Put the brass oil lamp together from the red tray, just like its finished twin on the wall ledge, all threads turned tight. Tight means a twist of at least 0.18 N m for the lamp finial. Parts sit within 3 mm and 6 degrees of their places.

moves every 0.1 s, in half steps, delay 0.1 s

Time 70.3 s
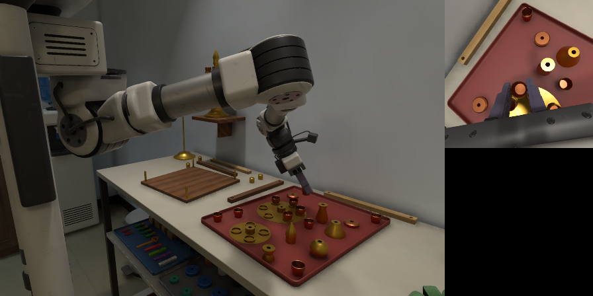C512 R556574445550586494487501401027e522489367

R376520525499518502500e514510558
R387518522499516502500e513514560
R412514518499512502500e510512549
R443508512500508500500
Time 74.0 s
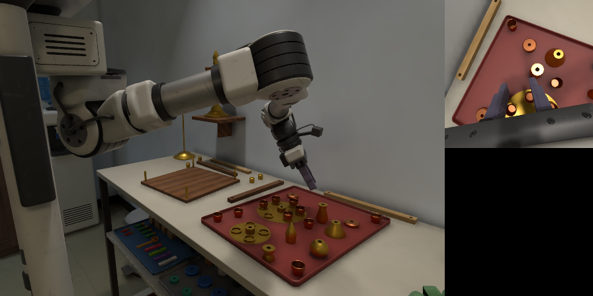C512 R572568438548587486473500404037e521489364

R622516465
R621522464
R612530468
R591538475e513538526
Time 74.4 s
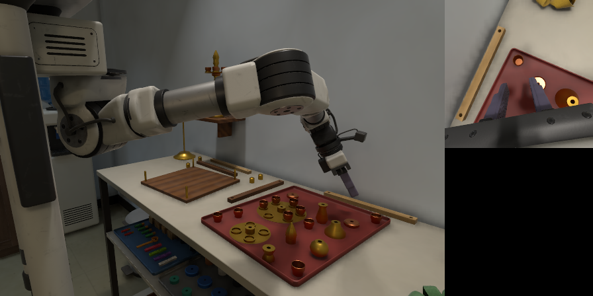C512 R597571430548587486473500404037e524498365

R562544484
R532544492
R510536499
R502518501
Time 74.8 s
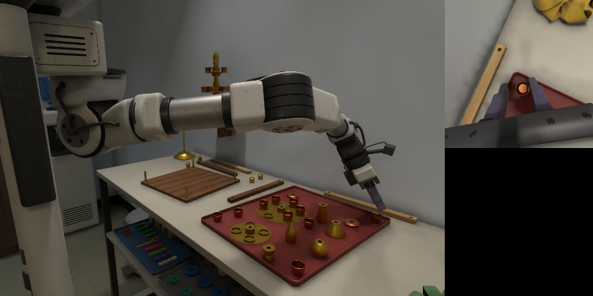C512 R608580427548587487473500404037e525504368

hold
hold
R497510498
R495520497
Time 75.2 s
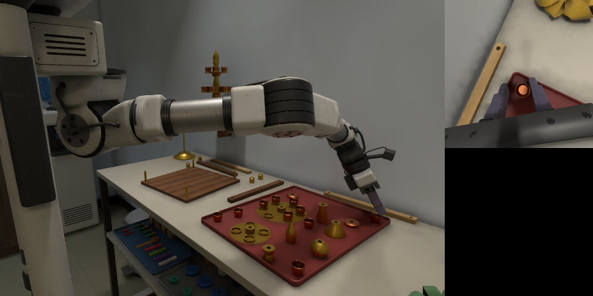C512 R608582427548587487473500404037e525505368

R497526498
R498522499
hold
hold
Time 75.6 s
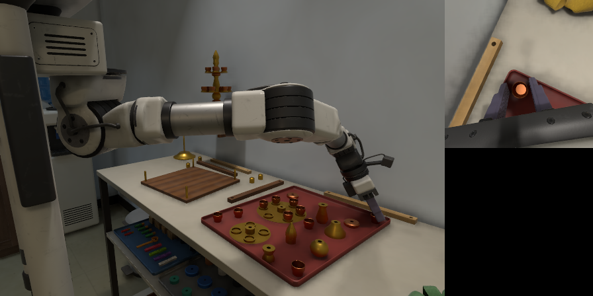C512 R608586426548587487473500404037e525507368

hold
R500500500500500500478
hold
hold
hold
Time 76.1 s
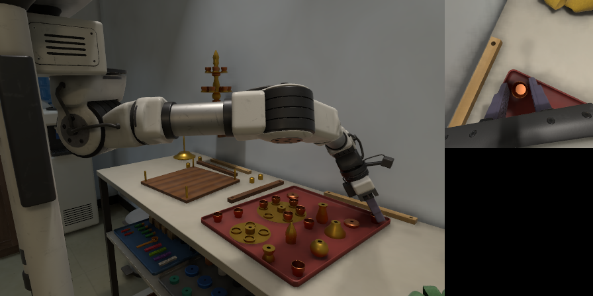C512 R608586426548587487473500404027e525507368

hold
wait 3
R500478500
R499452502
R487424502e493452492
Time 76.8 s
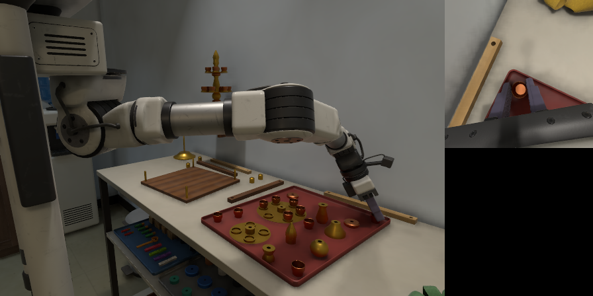C512 R608583426549586487473500404027e525505367

R471416502500502500500e488442484
R442428506500504500500e485442478
R412454510499506502500e484452475
R389478514499508502500e484462475
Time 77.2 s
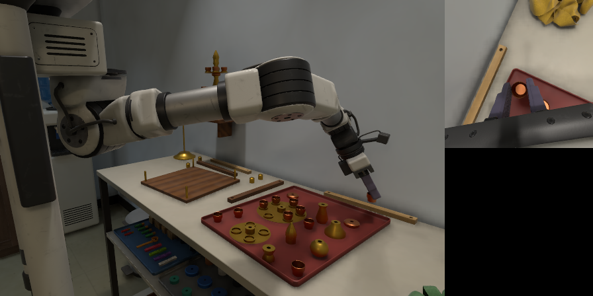C512 R599568427549586486472500404027e522493363

R378492517499508502500e486468481
R374504517499508502500e488472489
R374510517501508503500e492478498
R377518516501510503500e497486505
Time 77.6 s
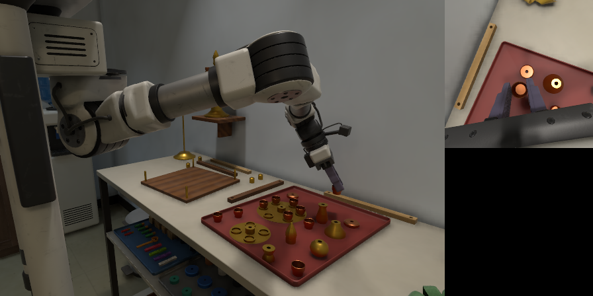C512 R574566431548586483467500406027e519487360

R377522516500510500500
R376530518500508500500
R378534517499508502500
R387534515499508502500e514512537
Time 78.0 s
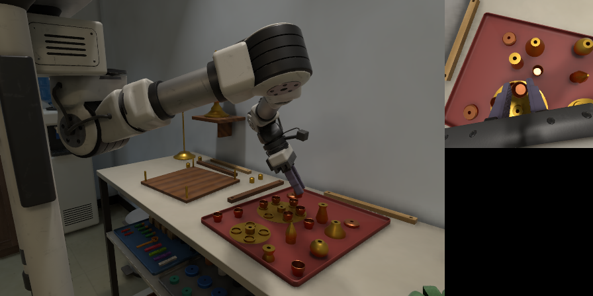C512 R548571434547586481461501408027e520487363

R399530513499506502500e513510539
R423522510499504502500
R450516507
R475508504502502501500
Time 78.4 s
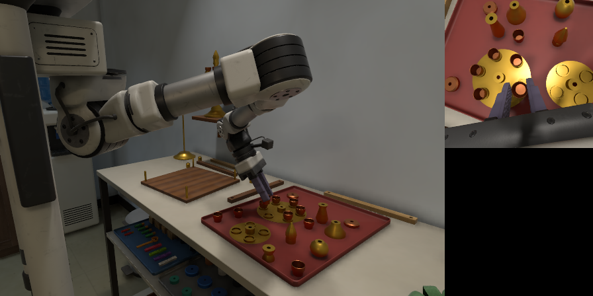C512 R529576437546586478457500410027e523489370

hold
hold
hold
hold
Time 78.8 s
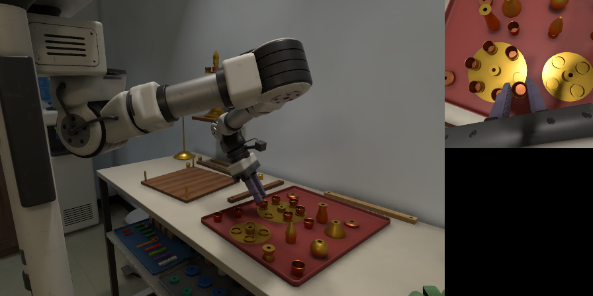C512 R527577437545587479457500410027e523490370

R516504495
R531510490
R534520489
R526528494
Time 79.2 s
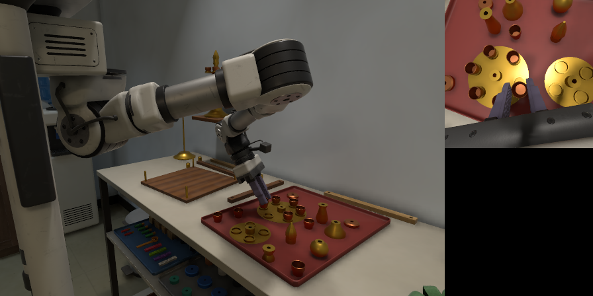C512 R532579436545587479457500410027e523491368

R514530496
R504526497
R500520500
R500516500
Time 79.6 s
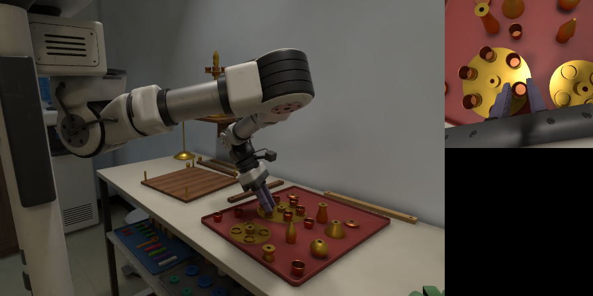C512 R534584435545587479457500410027e524495368

hold
hold
R500504500500500500510
hold
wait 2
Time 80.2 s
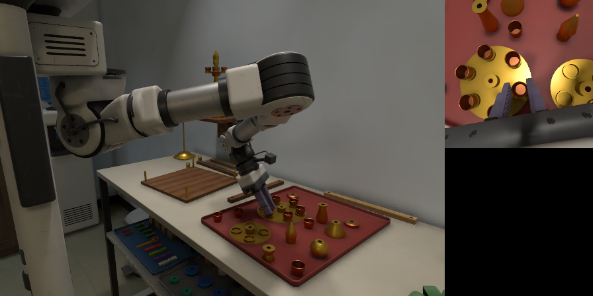C512 R534585435545587479457501410029e524495369

hold
R500498500
R500494500
R500476500e495478497
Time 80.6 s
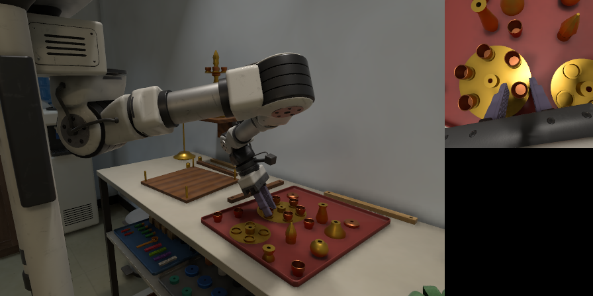C512 R534586435545587479457501410037e524495369

R503454499498500499503
R514438492497494496500
R531438481498488495510e480468457
R563460462496478491500e477484435
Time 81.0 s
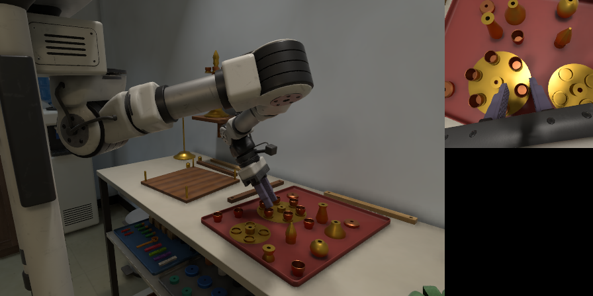C512 R536576434547586479459500409037e521488364

R590486449494468485516e476516411
R606500440495460481500e468520402
R610504438496458477507e459504409
R605504439496460477500e457494421
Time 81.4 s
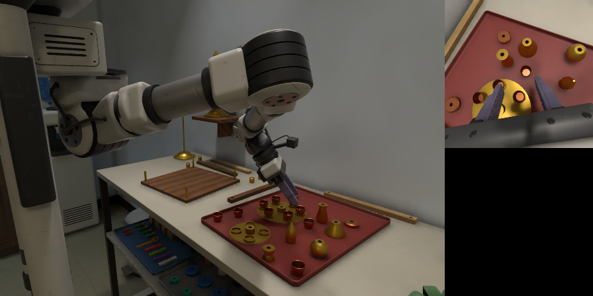C512 R555573423560580489482500402061e514490345

R593504449499464481500e460502432
R570504461501472487500
R544502474500482491500
R523500488501490494500
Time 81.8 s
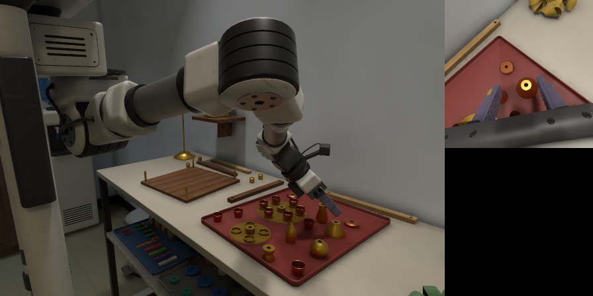C512 R572573413569572504505500400062e508490335

R509500496501496498503
R500502500500500500500
hold
hold
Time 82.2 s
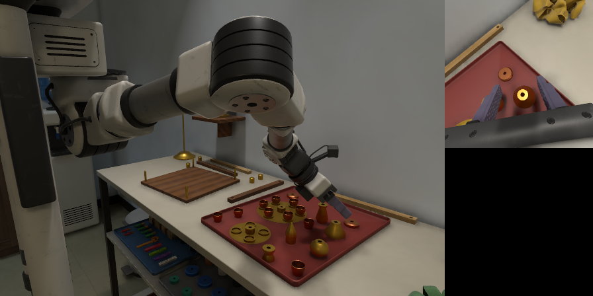C512 R574573412570571505508500400065e507490334

hold
hold
R500520500
R500542500
R500558500
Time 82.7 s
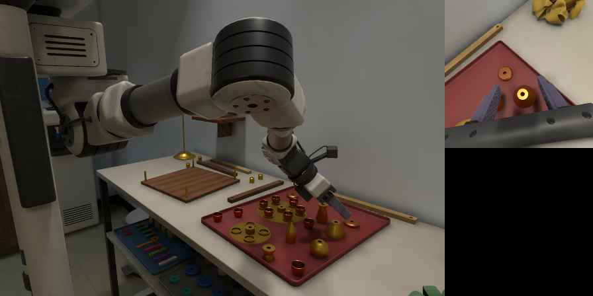C512 R573576412570571505508500400065e508493334

R498560499
R498550499
R498534499
R500516500
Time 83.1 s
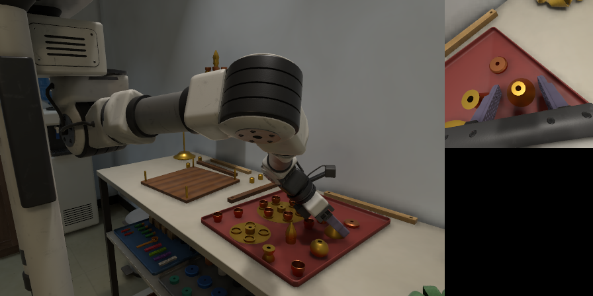C512 R573587412570571505508500400065e511501334

hold
R500500500
R500500500500500500474
hold
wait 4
